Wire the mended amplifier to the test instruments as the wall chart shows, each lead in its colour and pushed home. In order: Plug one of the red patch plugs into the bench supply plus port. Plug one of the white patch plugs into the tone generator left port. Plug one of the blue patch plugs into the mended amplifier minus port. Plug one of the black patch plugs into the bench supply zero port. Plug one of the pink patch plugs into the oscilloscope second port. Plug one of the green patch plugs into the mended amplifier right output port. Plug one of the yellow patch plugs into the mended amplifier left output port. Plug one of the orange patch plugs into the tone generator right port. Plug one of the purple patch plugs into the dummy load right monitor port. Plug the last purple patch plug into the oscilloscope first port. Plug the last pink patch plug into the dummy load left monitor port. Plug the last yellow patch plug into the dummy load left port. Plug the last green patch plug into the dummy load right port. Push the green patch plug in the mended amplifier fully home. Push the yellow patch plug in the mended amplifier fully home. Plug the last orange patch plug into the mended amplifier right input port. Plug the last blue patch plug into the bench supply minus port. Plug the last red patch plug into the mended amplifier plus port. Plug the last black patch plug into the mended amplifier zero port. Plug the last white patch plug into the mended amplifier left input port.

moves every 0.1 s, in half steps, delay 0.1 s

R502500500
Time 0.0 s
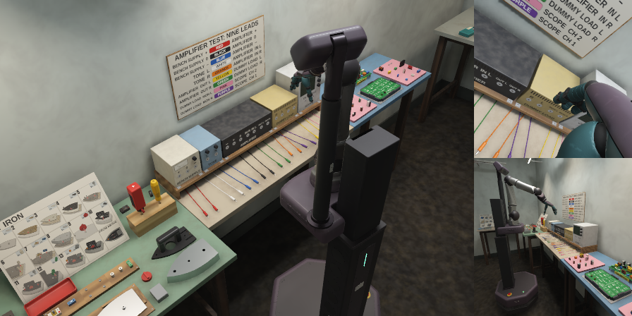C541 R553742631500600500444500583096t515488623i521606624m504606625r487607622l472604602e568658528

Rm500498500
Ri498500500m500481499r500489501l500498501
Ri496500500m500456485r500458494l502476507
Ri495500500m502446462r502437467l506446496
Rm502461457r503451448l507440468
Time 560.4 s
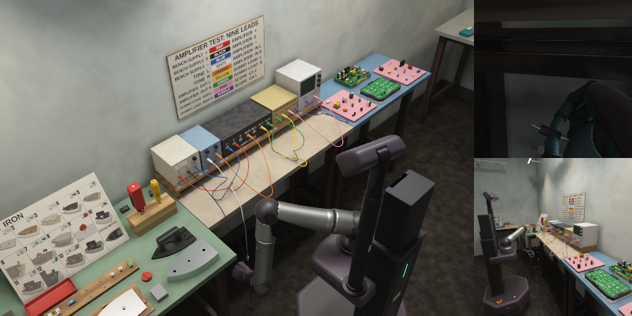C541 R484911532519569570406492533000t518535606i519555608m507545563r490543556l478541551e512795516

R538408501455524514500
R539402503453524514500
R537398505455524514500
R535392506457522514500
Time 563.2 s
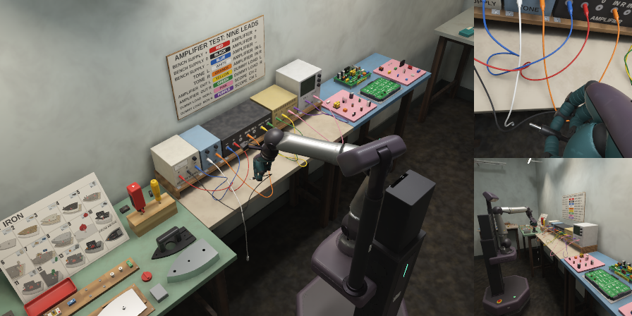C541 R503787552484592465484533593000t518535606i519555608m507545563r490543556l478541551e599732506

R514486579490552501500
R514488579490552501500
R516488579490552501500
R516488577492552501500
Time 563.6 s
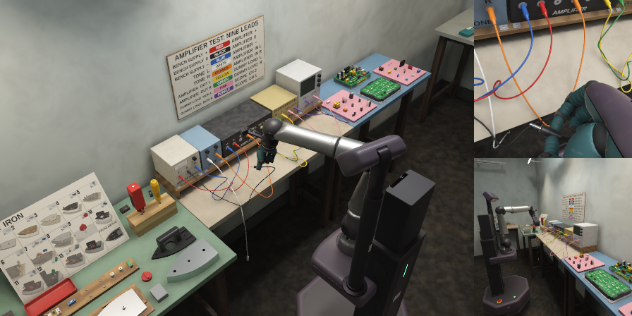C541 R504784565472590466514539591000t518535606i519555608m507545563r490543556l478541551e595731514

R516490579492552501500
R513496581498550500500
R507504582504548499500
R499518585514544498500
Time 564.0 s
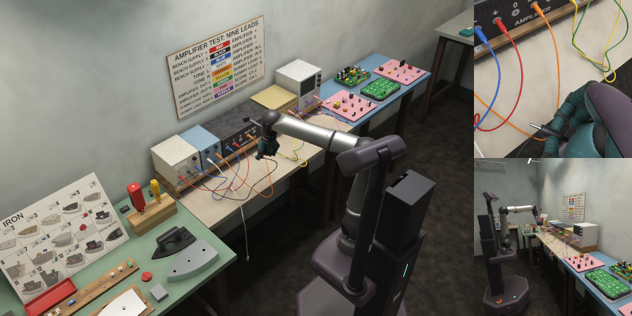C541 R506783577464589472535541584000t518535606i519555608m507545563r490543556l478541551e593732520

R494530590522540495500
R488540592529538494500
R482546595535536493500
R480550595539536493500
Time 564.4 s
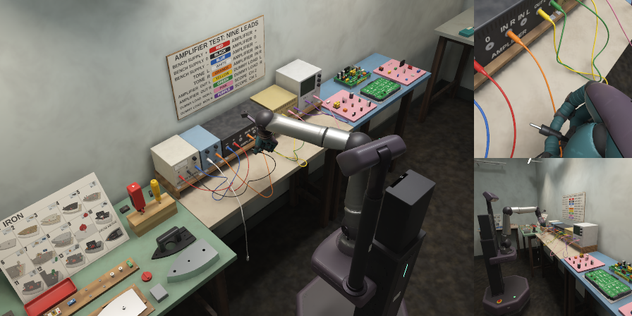C541 R504788591462592490554531578000t518535606i519555608m507545563r490543556l478541551e589733529

R478554594541534491500
R478556594541534491500
R479552589539532491500
R484538567529524494500
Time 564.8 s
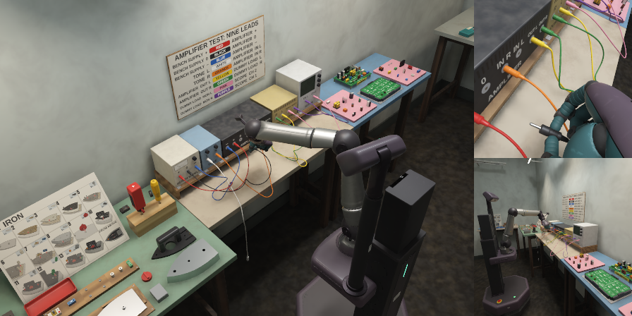C541 R501796607467593516569512571000t518535606i519555608m507545563r490543556l478541551e581736538

hold
hold
hold
hold
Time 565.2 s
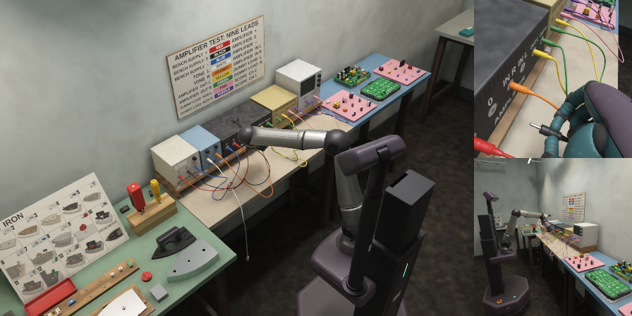C541 R499800614471591528575504566000t518535606i519555608m507545563r490543556l478541551e574739543

hold
hold
hold
R504500499
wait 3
R490500515494502499500t500506497i502493495
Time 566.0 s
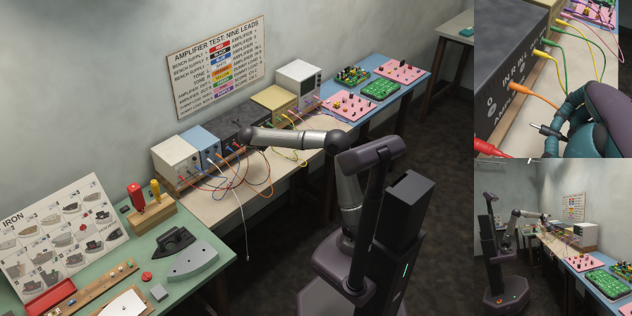C541 R499800615471591528575504566000t518535606i519555608m507545563r490543556l478541551e574739543

R476502531485504496500t500507497i502492495
R464506545479506493500t500508497i502491495
R462506547477508493500
R472504534483506494500
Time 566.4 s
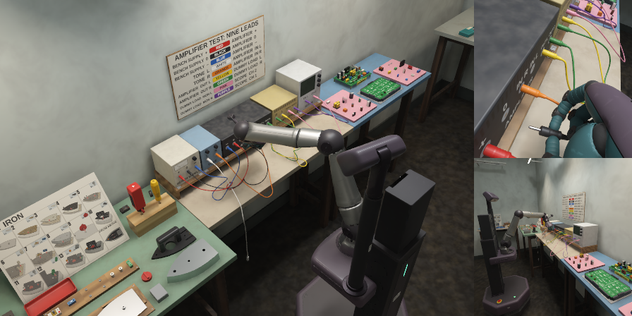C541 R495801619474594522577506564000t517535606i521554608m507545563r490543556l478541551e570742548

R486502520
Rt502509496
hold
hold
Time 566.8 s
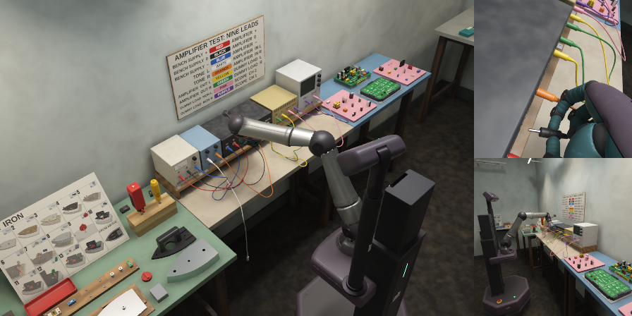C541 R493801622476596517578508562000t516535606i521554608m507545563r490543556l478541551e563748553

hold
R503498508
R504498516
R502498518
R498498514
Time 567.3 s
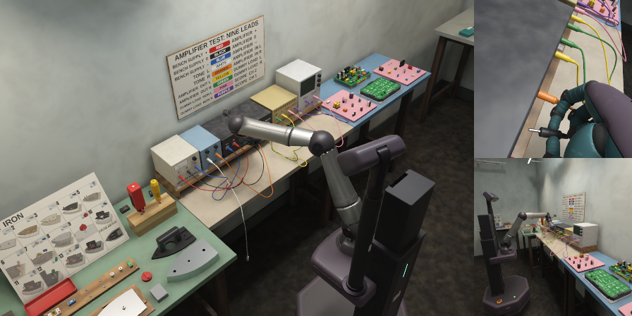C541 R493801624476596517578508562000t516535606i521554608m507545563r490543556l478541551e563748554

R495498509
R493498505
R493498505
hold
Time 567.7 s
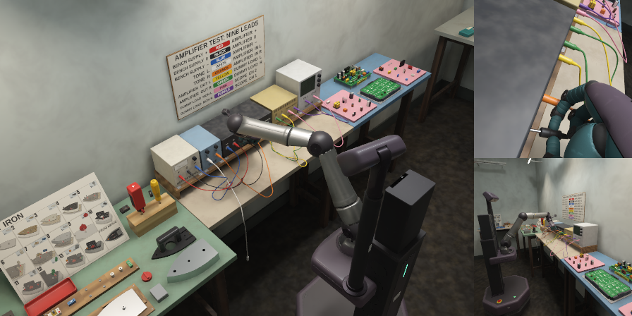C541 R492801624477596517578508561000t516535606i521554608m507545563r490543556l478541551e562749554

hold
hold
hold
R501498496498510500500
R505498489498522500500
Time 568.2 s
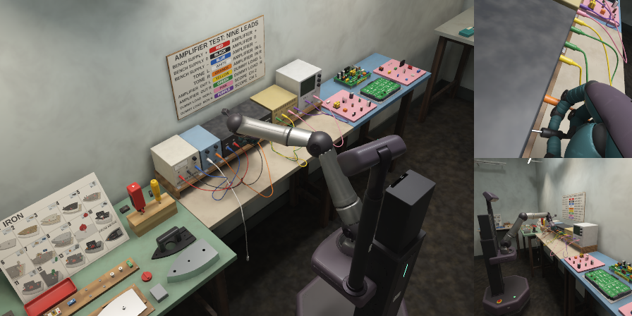C541 R492801625477596517579508561000t515536606i521554608m507545563r490543556l478541551e561750555

R508496481500530500500
R509496479500532500500
R510496483500524500500
hold
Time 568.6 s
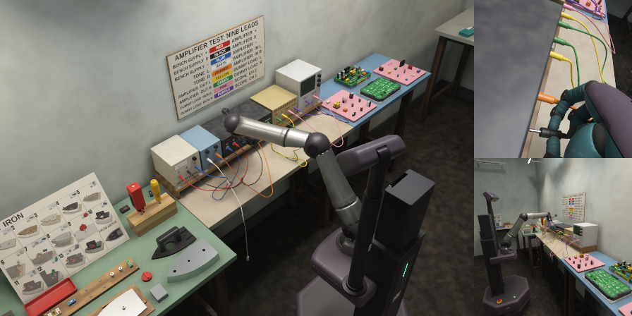C541 R492801622479596520587508549000t516535606i521554608m507545563r490543556l478541551e558751554

hold
hold
R502498498500502500500
hold
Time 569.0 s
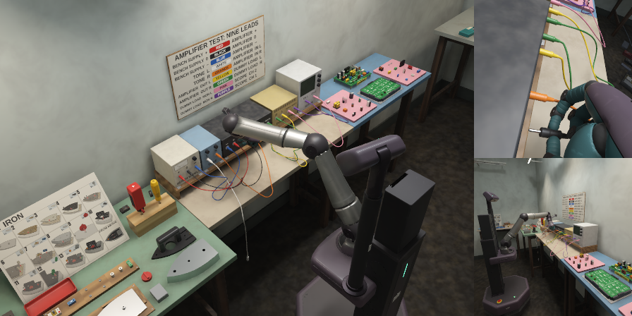C541 R493801622480596521589508546000t516535606i521554608m507545563r490543556l478541551e558751554

hold
hold
R499498506
R495496511
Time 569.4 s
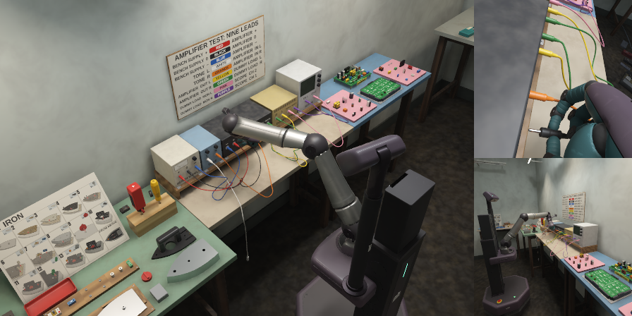C541 R493801621480596521589508545000t516535606i521554608m507545563r490543556l478541551e557751554

R494496513
R493496511
R493496509
R495496507
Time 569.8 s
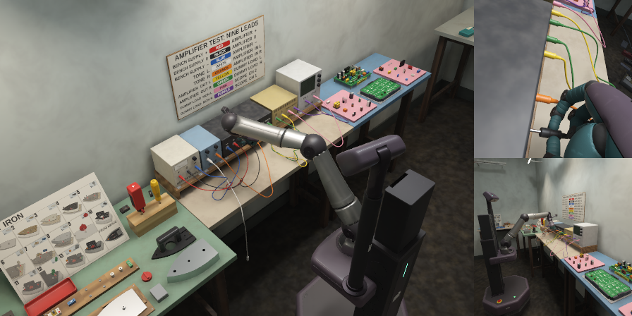C541 R492800623480596521589508545000t516535606i521554608m507545563r490543556l478541551e556753555

R497496504
hold
hold
hold
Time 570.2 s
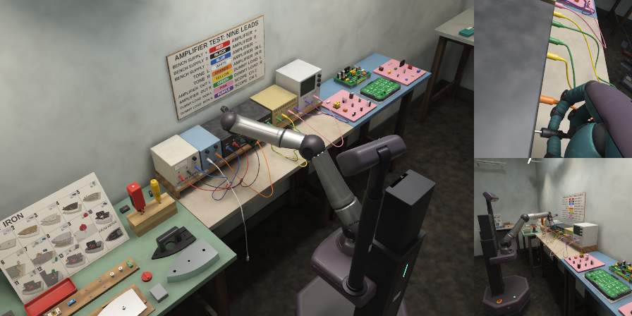C541 R491800624480596521589508545000t515536606i521554608m507545563r490543556l478541551e555754556

R504504499
R509508495
R515510490
R516510486
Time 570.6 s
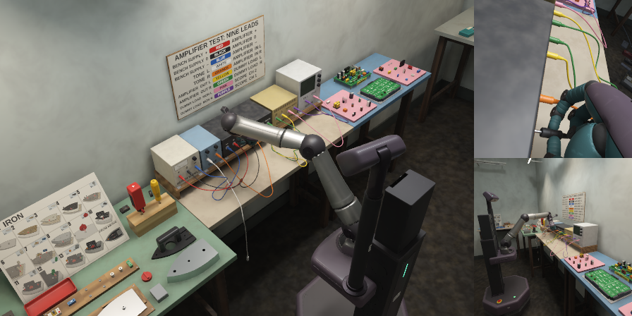C541 R491801624480596521589508545000t515536606i521554608m507545563r490543556l478541551e555753555

R515506488
hold
R506500497
hold
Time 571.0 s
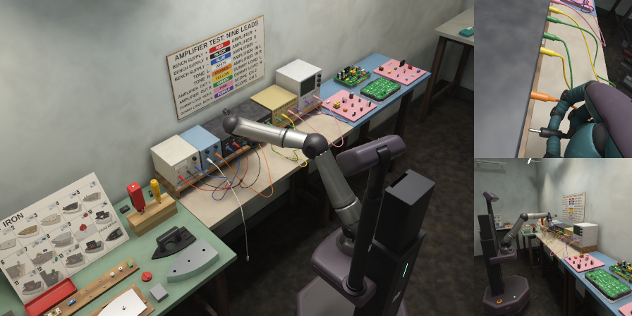C541 R493802622480596521589508545000t516535606i521554608m507545563r490543556l478541551e557751554

hold
R497498506
R491498511
R490498515
R490498513
R493498509t504508497i499491495
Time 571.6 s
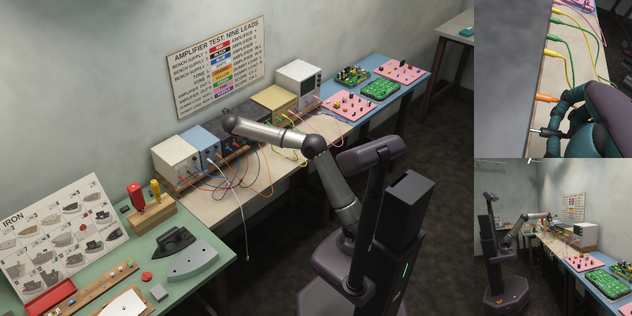C541 R492802623480596521589508545000t515536606i521554608m507545563r490543556l478541551e556752555

hold
hold
hold
hold
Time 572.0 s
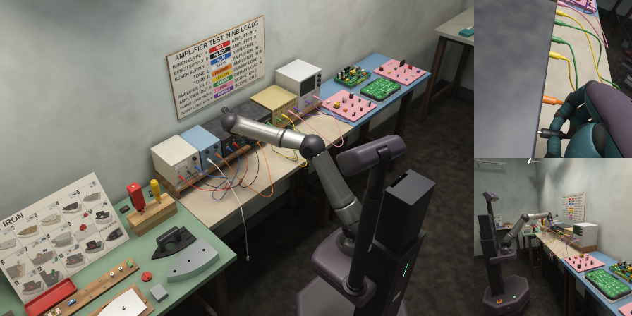C541 R491801625480596521589508545000t515536606i519555608m507545563r490543556l478541551e555754556

hold
R496496502t504510495i502489492
R491492505t505516491i504483488r500500501l500500501
R487492508t506519489i504481485
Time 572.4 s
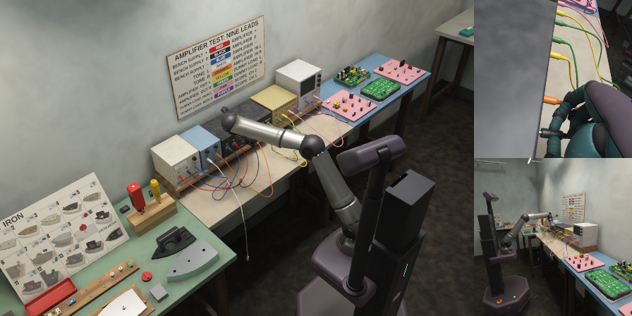C541 R491801625480596521589508545000t515536606i521554608m507545563r490543556l478541551e555754556

R485494508r499500500
R485496510i504481486l500500499
R485498512
R488498514
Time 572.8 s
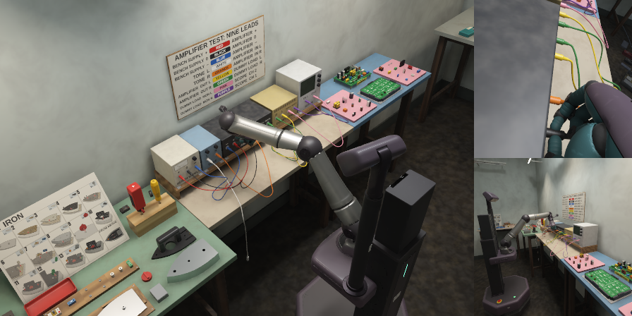C541 R489800625481596521589508545000t514537605i519555608m507545563r489543556l478541551e553756557

R488498514t506518489
R487496510
R487498508
R487498506
